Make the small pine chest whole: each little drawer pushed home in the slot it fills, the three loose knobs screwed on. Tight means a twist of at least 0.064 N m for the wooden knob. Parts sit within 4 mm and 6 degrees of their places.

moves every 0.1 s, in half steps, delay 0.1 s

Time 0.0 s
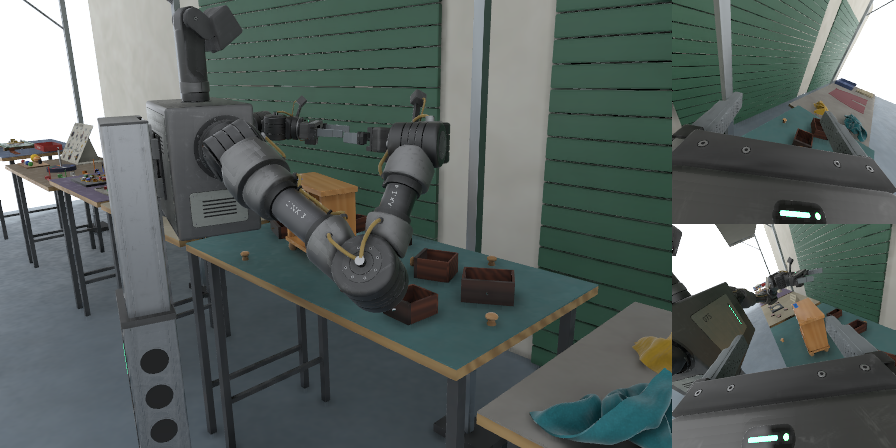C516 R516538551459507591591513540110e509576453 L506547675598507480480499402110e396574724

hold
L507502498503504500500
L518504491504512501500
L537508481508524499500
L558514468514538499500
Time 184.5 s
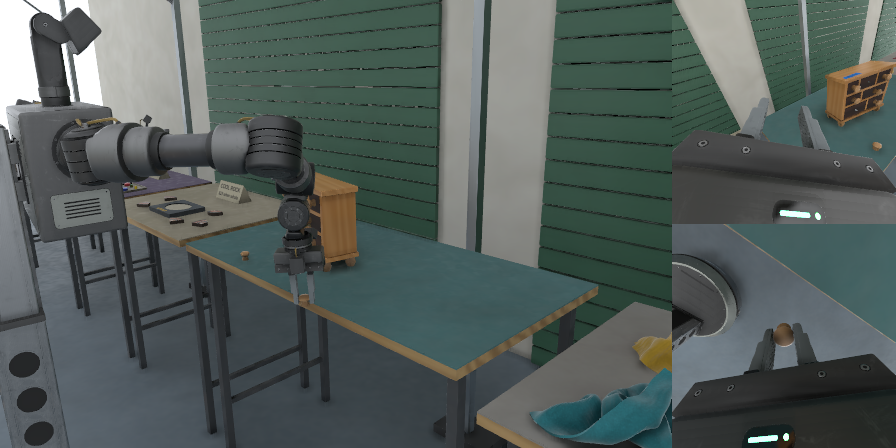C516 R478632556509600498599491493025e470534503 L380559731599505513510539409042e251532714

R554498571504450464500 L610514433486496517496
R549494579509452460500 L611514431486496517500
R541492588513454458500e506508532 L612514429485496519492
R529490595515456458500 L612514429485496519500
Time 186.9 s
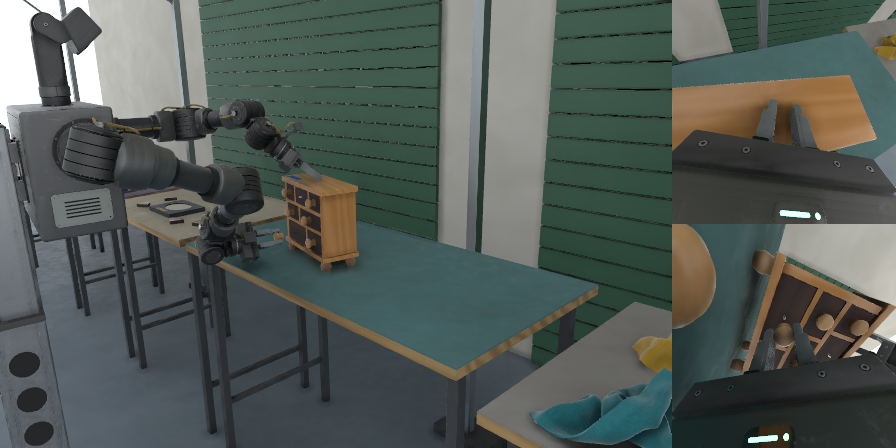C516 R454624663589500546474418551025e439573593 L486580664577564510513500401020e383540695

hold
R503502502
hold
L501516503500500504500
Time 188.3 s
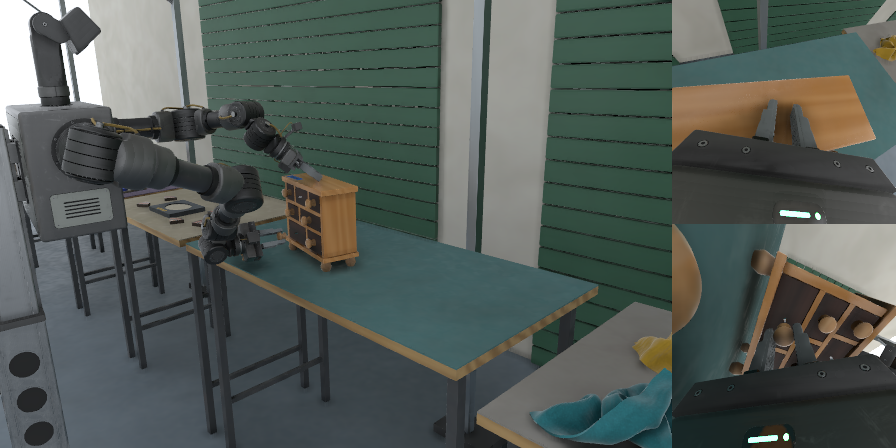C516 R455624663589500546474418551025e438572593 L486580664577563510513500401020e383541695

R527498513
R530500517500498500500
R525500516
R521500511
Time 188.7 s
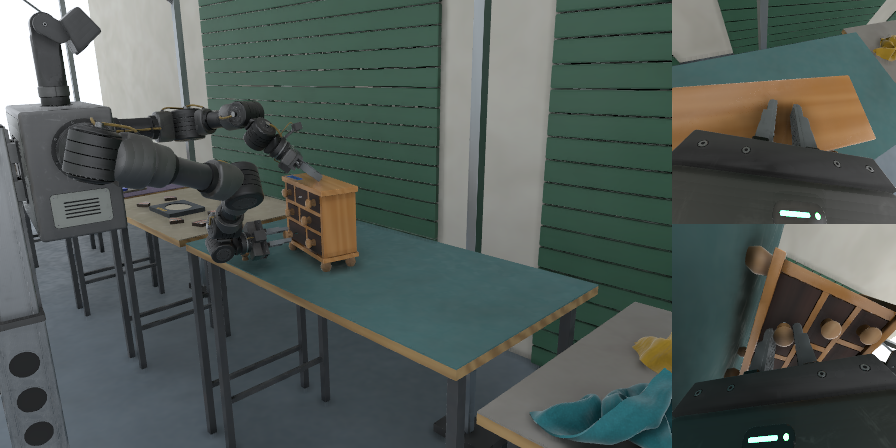C516 R461624666589500546473418551025e438570594 L486580664577563510513500401020e383540695

R515500510
R513502506
R507502504
hold
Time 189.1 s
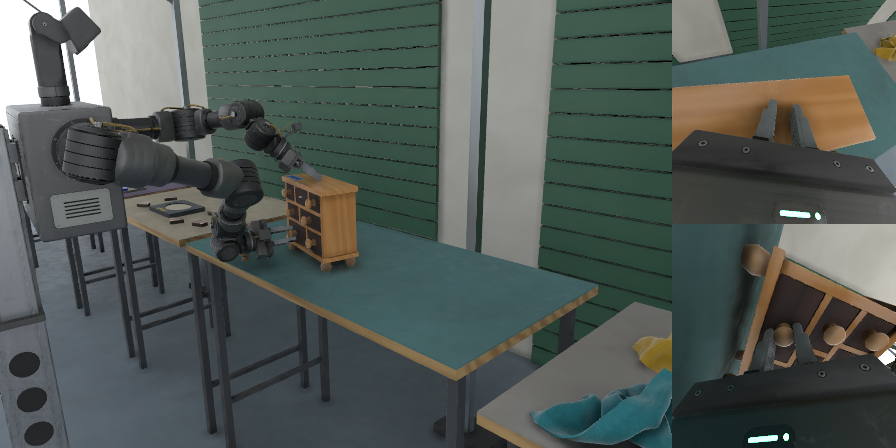C516 R463624667588500547473418551025e438569595 L486580664577563510513500401020e383540695

hold
hold
R506502502
R508502503
hold
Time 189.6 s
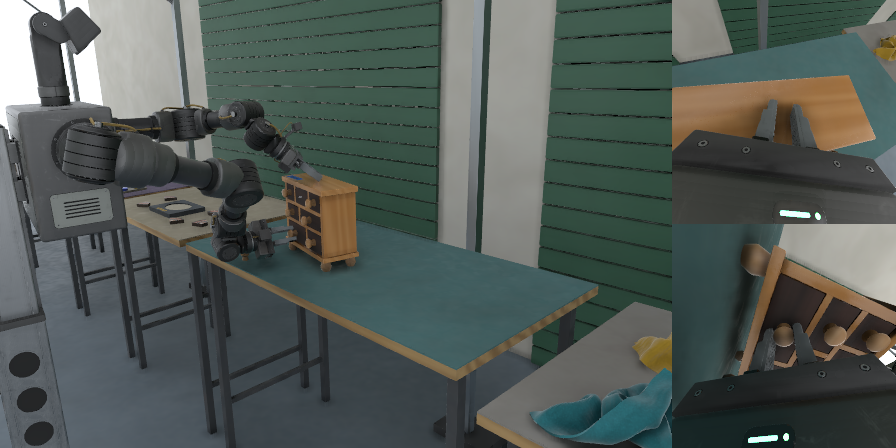C516 R464624668588500547473418551025e438568595 L486580664577563510513500401020e383540695

R503502502
hold
hold
R503500502490500494510
R503500502483500489500
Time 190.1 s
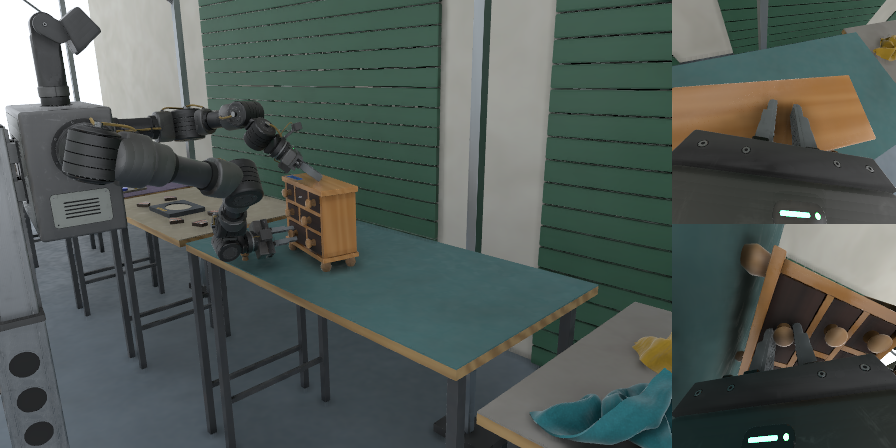C516 R464624668589500547473418551025e438568595 L486580664577563510513500401020e383540695

R502500501
R498502499500500500500
R498502499507500504500
R499502497508500505500
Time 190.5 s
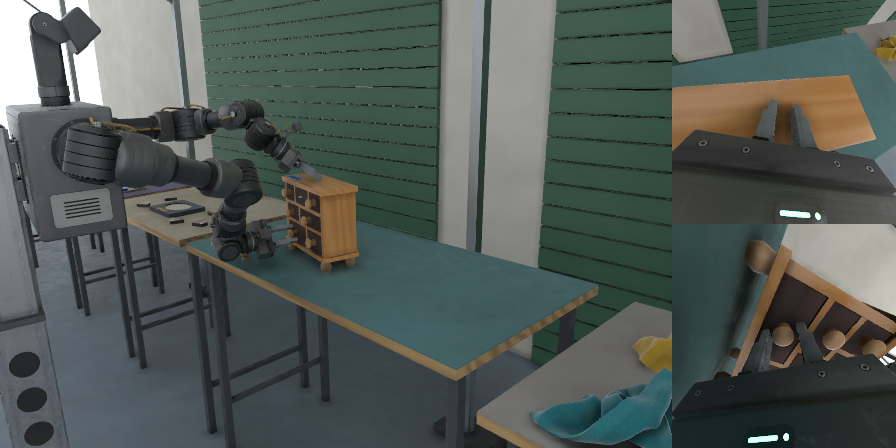C516 R464623668589499546470422556035e437569596 L486580664577563510513500401020e383540695

R499502497508500505500
R500502500510500506465
R499502502516500508500
R502502501518500509500
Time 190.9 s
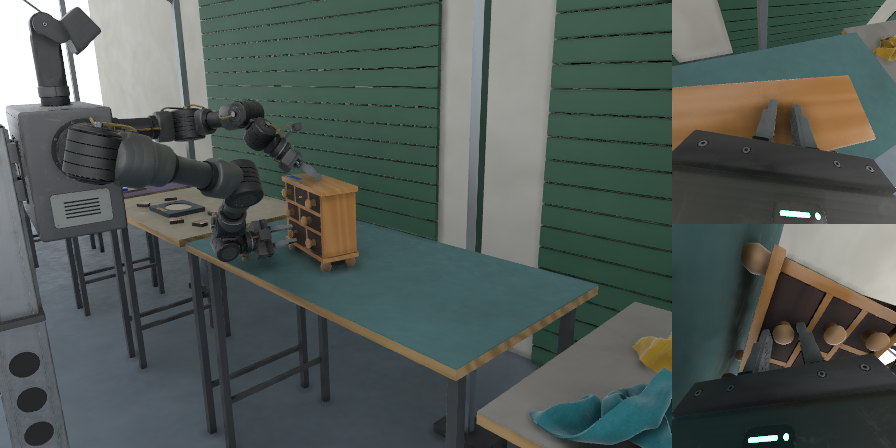C516 R463624667589500546474417550035e438569595 L486580664577563510513500401020e383540695

R503502502503500502500
R505502503487500494500
R505502503487500494500
hold
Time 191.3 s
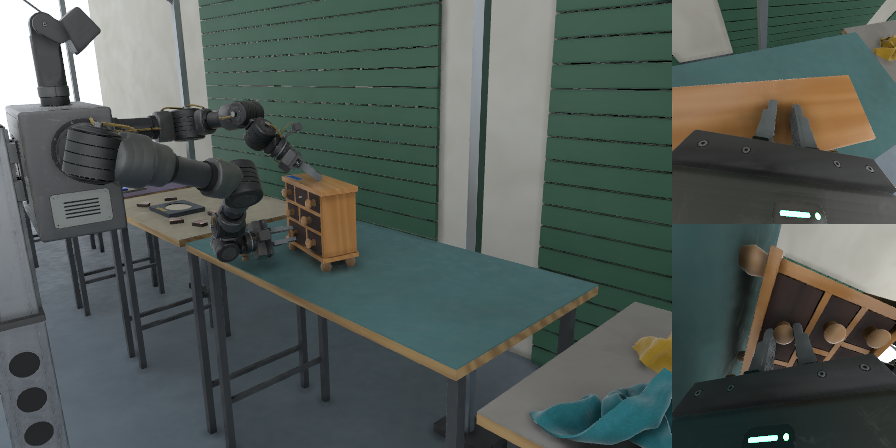C516 R463624667589499547473417549025e438569595 L486580664577563510513500401020e383541695

hold
R505502503487500494510
R505502503480500490500
R504504500492500497500
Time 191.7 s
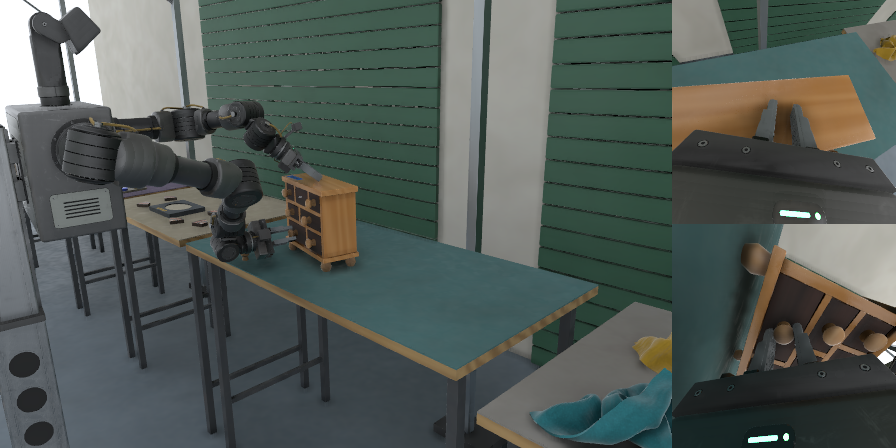C516 R463623667588499547471420553027e437569596 L486580664577563510513500401020e383541695

R500502500510500506466
R500502500523500512500
R502502501523500512500 L500516500
R504502500505500503500
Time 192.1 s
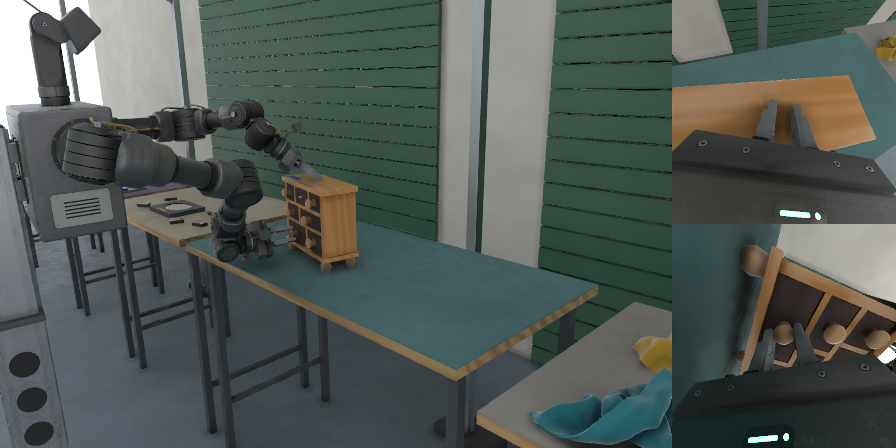C516 R463624667588499547475415547026e438569596 L486580664577563510513500401020e383540695

R506502502487500494500
R505502503485500493500
hold
hold
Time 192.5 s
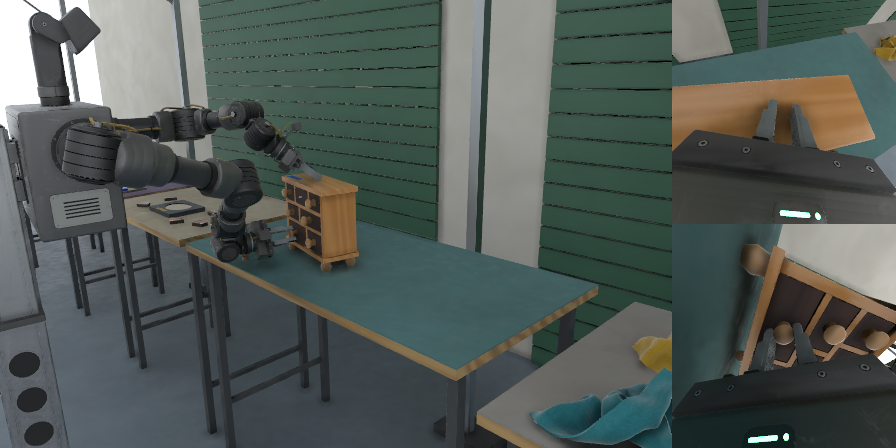C516 R463624667588499547473418550025e437569596 L486580663577563510513500401020e383541695

hold
R505502503489502495510
R503502502481502493500
R504504500492500497500
R500502500512500508465
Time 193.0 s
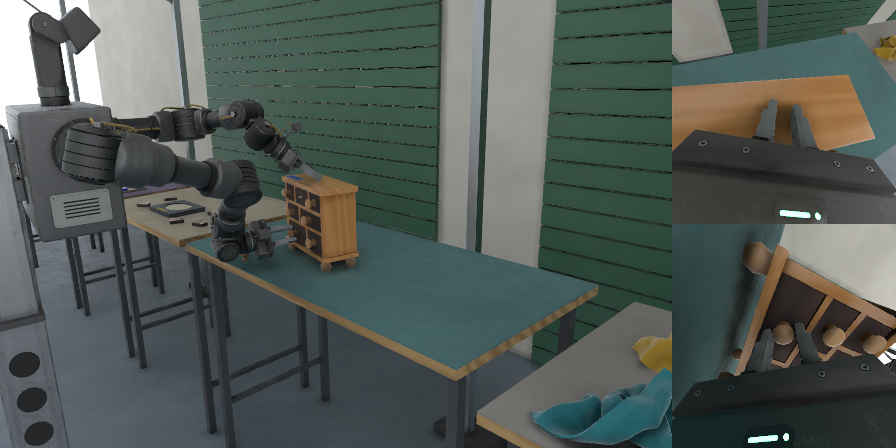C516 R463624668589499546471422555035e437569596 L486580663577563510513500401020e383541695

R500502500523500512500
R500502500523500512500
R503502502505500503500
R505502503487500494500
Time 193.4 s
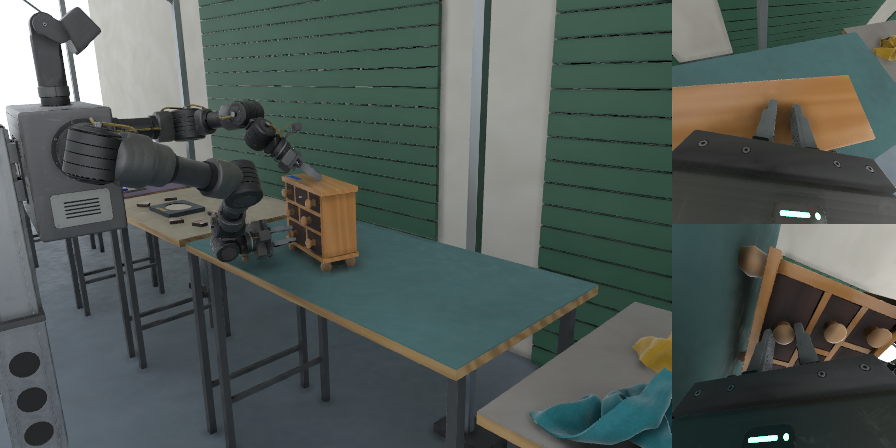C516 R463624667589500546476414546026e438569595 L486580663577563510513500401020e383540695

hold
R506502502493500496500
hold
hold
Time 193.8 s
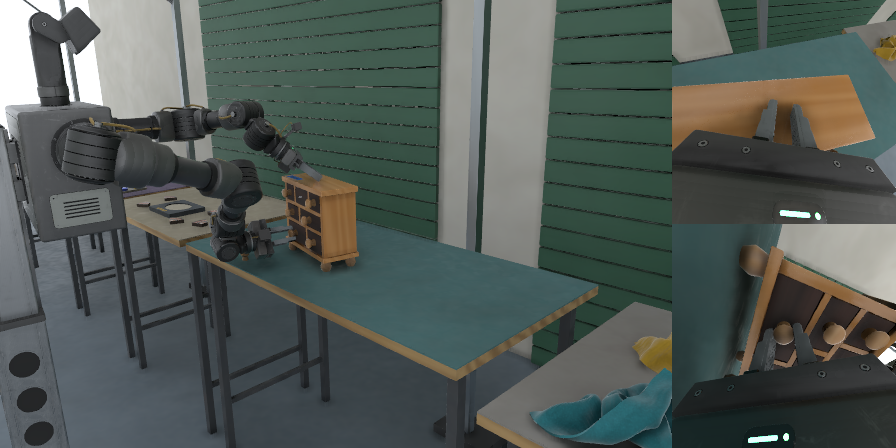C516 R463623668589499546474417549025e437569596 L486580663577563510513500401020e383541695

R506504502485500493510
R506504502480500490500
R504504500492500497500
R498502499510500506465
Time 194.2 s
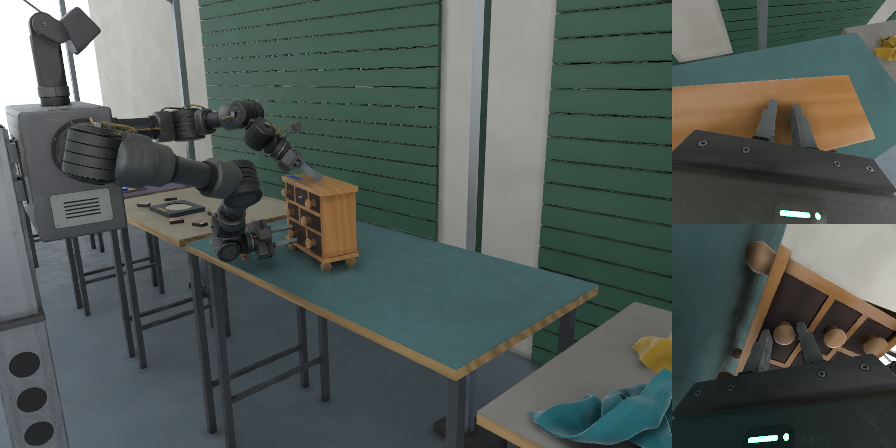C516 R464624668589499547470422555035e437569596 L486580664577563510513500401020e383541695

R498502499521500511500
R500502500523500512500
R503502502507500504500
R505502503487500494500
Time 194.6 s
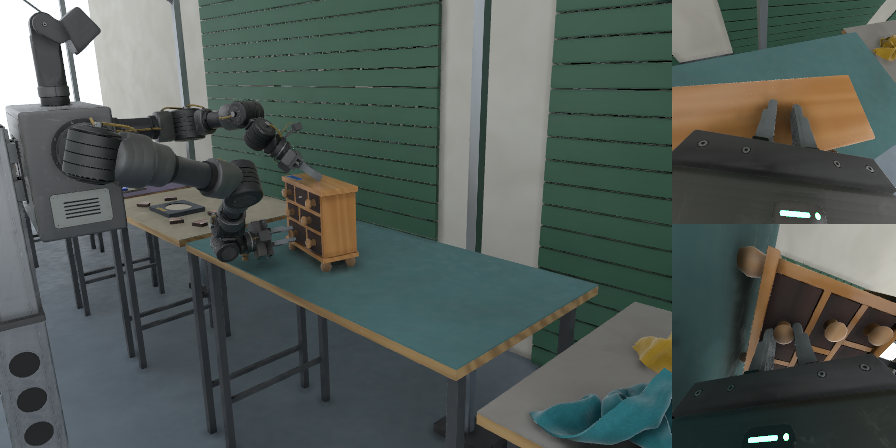C516 R463624667589500546476414545025e438569595 L486580663577563510513500401020e383541695

R505502503485500493500
hold
R505502503498500499500
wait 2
R506504502490500494510
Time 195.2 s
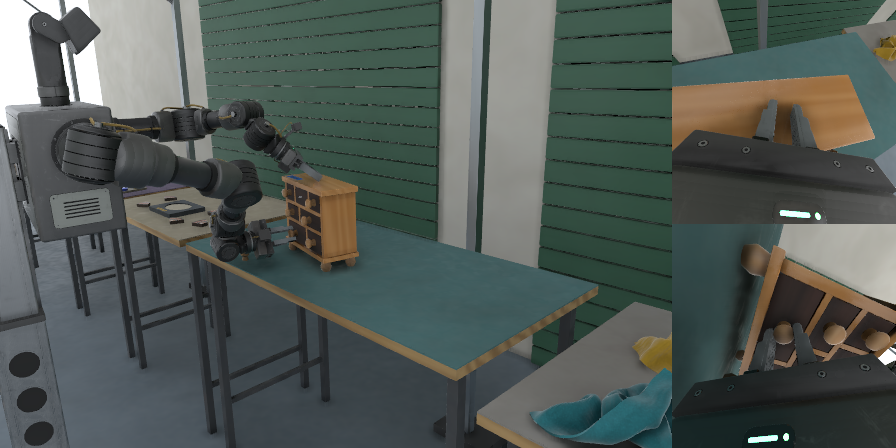C516 R463624667589500546474418550025e437569596 L486580663577563510513500401020e383541695

R506504502482500491500
R504504500491500496500
R502504501510500506490
R500502500523500512465
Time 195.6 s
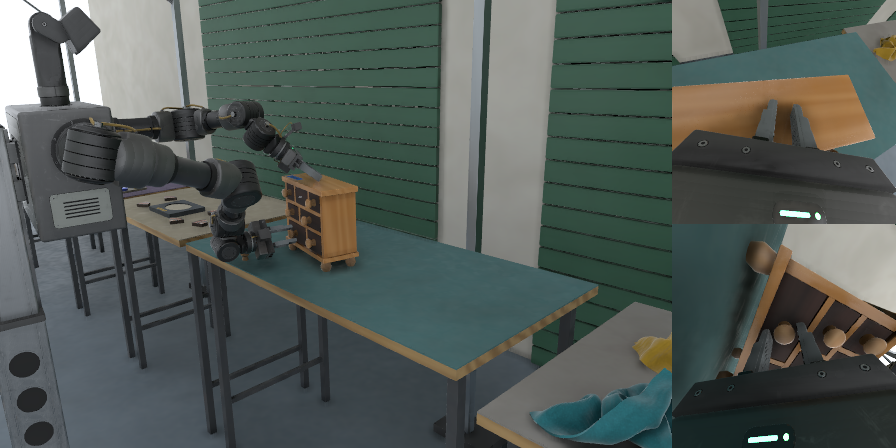C516 R463624667589500546471422555035e437569596 L486580664577563510513500401020e383541695

R500502500521500511500
R503502502505500503500
R505502503490500494500
R505502503485500493500
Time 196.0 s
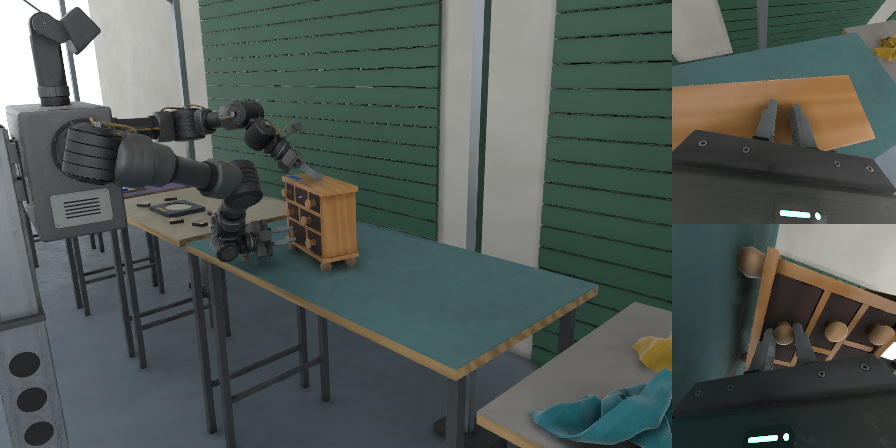C516 R463624667589500546476414546025e437569596 L486580663577563510513500401020e383541695

hold
hold
hold
R504504500488500492510
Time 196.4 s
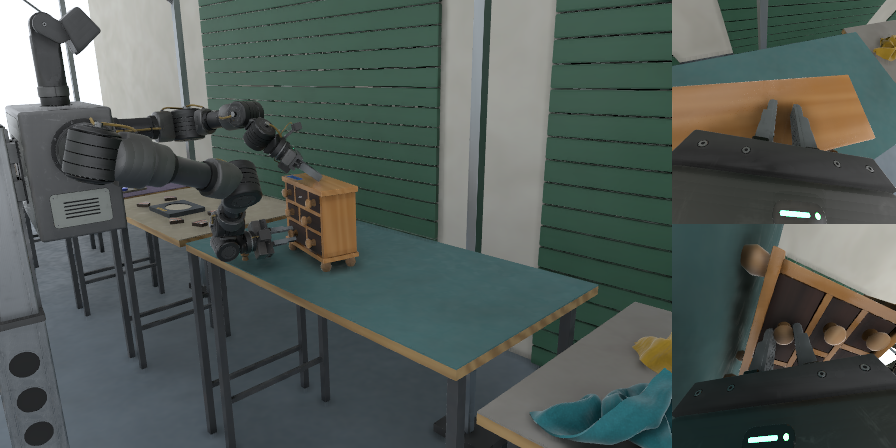C516 R463624667589500546474418550025e437569596 L486580663577563510513500401020e383541695

R504504500480500490500
R503504499493500496500
R500500500513500506465
R500502500523500512500
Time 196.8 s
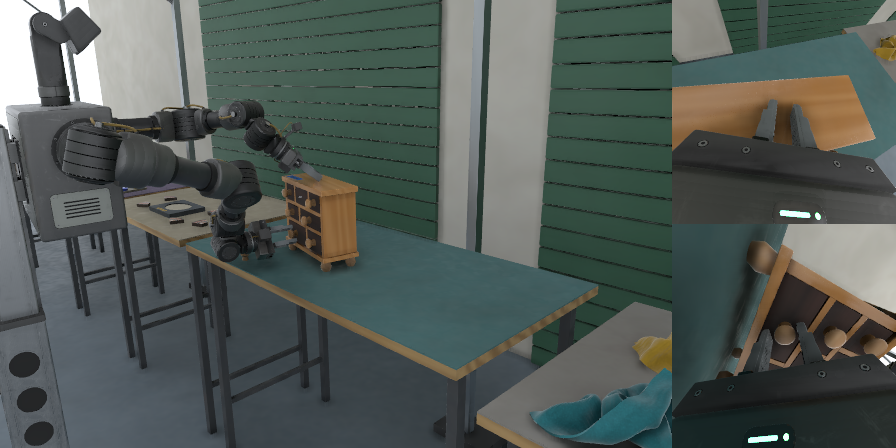C516 R463624667589499546471421554035e437569596 L486580664577563510513500401020e383540695

R502502501523500512500
R503502502505500503500
R505502503489500495500
R505502503485500493500
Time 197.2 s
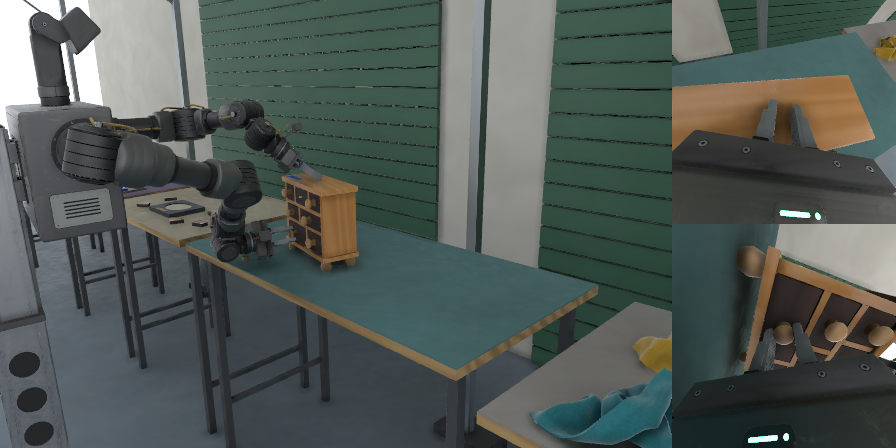C516 R463624667589499546475415547025e437569596 L486580663577563510513500401020e383541695

hold
hold
R503504502489500495510
R503504502482500491500
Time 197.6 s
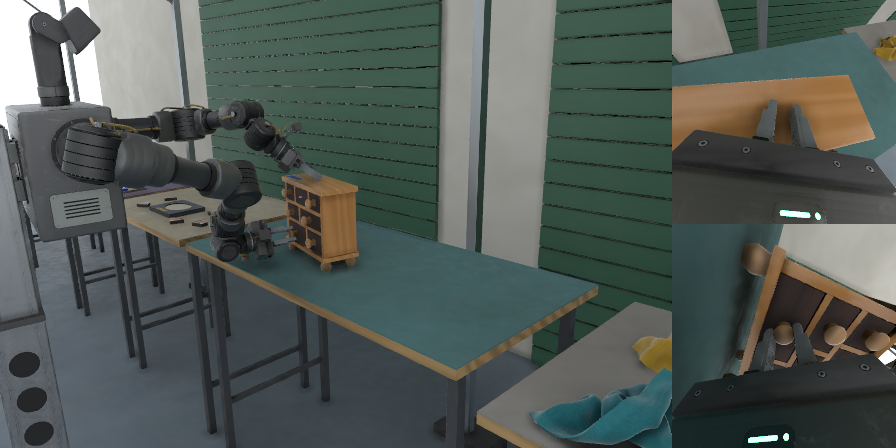C516 R463624667589500546472419552025e437569596 L486580663577563510513500401020e383541695

R503504502495500497500
R502502501512500508468
R500500500523498512500
R501500498523500512500
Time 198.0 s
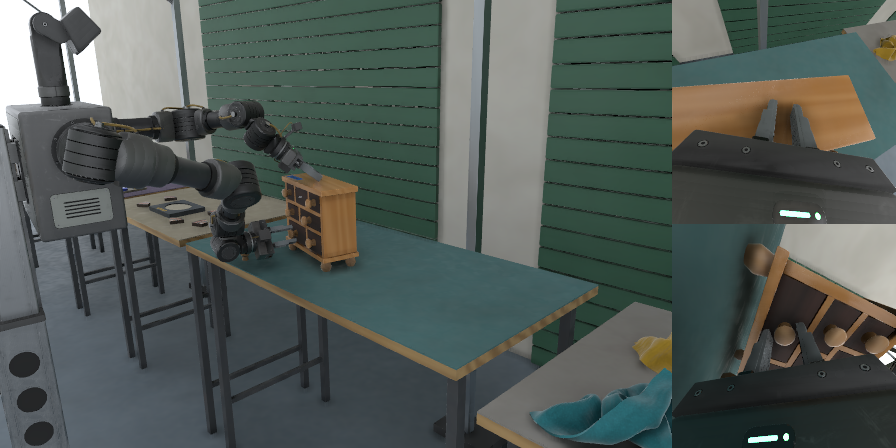C516 R463624668589500546473418551028e436569596 L486580664577563510513500401020e383540695

R504502500505500503500
R505502503487500494500
hold
R503502502493500496500
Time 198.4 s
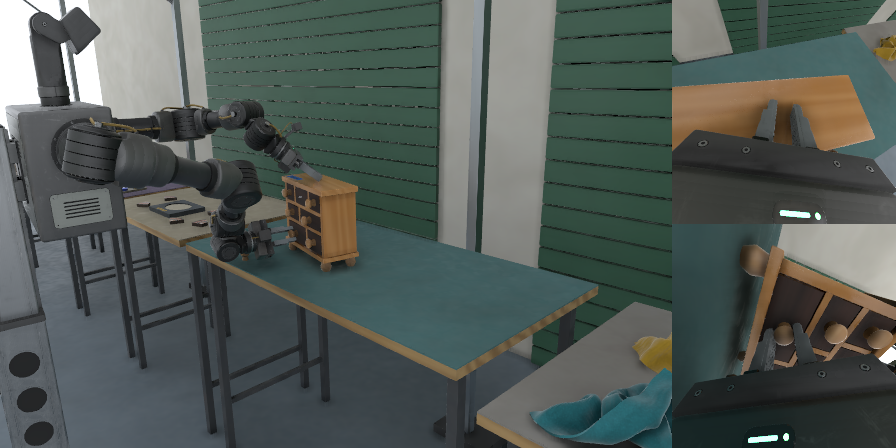C516 R463624667589500546474417550025e437569596 L486580663577563510513500401020e383541695

hold
hold
R503502502490498494510
R503502502482500491500
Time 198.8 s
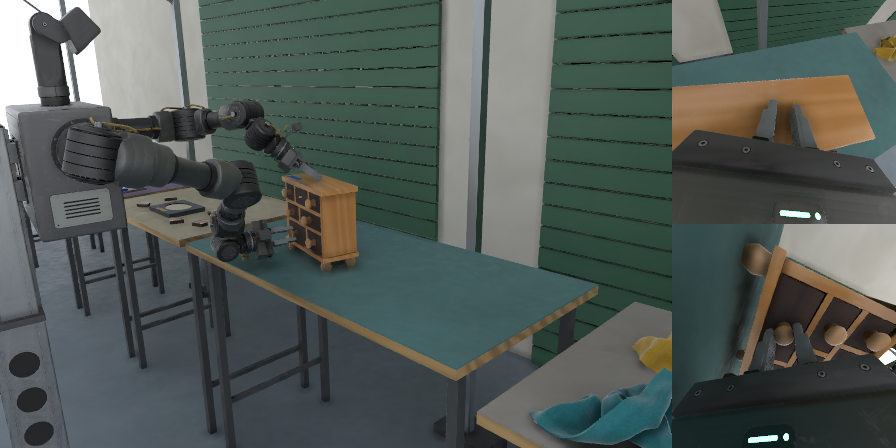C516 R463624667589500546473418551025e437569596 L486580663577563510513500401020e383540695

R502504501492500497500
R500502500513500506465
R500500500524500511500
R502500501523500512500
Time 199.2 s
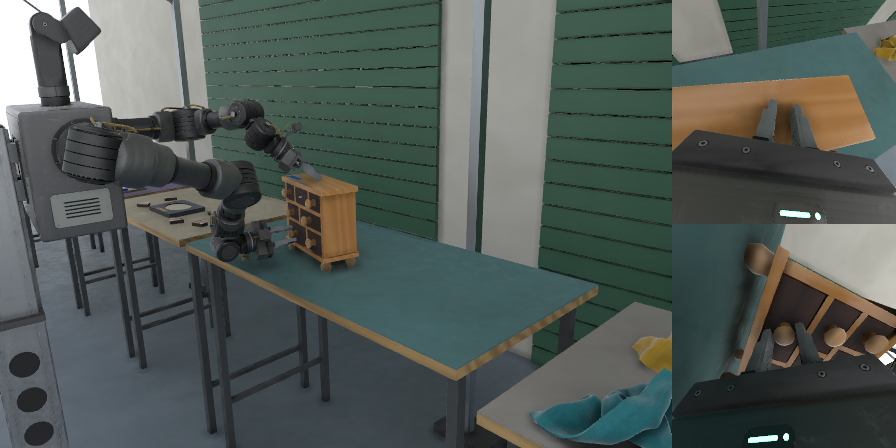C516 R463624667589499546473418551027e436569596 L486580664577563510513500401020e383540695

R503502502507500504500
R506502502489500495500e506498499
R503502502485500493500 Le501498498
hold
